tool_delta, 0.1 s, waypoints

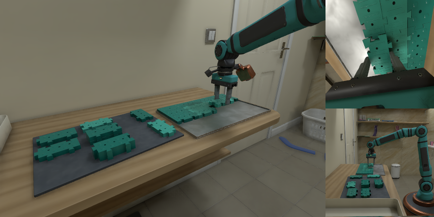R 273 267 784, 0 100 0, -52 0 86, 55. Camera 316, -1 36 93, 100 2 0

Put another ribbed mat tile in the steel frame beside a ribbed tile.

R500501506500500500492
